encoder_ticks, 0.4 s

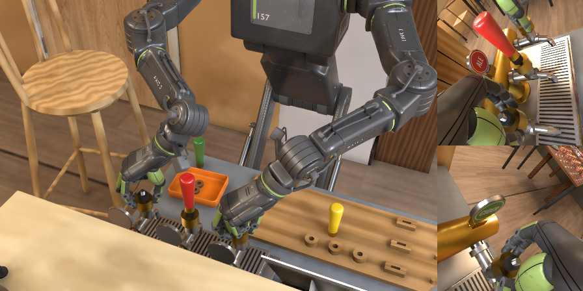R joints 84 6 -94 56 53 -96 110, 627 -108 154, 0 0 -100, 50 -87 0, 29, tips 15 25 124, 25 68 125, 6 69 125, -10 42 56, -22 42 51. L joints 80 28 -85 61 101 -54 -33, 624 111 153, -1 0 -100, -52 86 0, 29, tips 16 -25 124, 24 -69 125, 5 -69 125, -10 -42 56, -22 -42 51. Torso joints 423. Base. Camera 1284 385 985, -69 -33 -65, -42 91 -2
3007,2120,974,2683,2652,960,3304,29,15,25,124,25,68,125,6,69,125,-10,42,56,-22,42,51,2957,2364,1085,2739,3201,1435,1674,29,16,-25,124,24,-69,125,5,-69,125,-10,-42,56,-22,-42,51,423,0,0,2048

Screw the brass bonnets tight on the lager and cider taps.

3003,2097,982,2640,2655,939,3325,16,15,26,124,25,68,125,6,69,125,-10,41,56,-21,41,52,2949,2345,1110,2692,3235,1398,1580,16,16,-27,124,24,-69,125,5,-69,124,-10,-43,56,-21,-41,52,423,0,0,2048
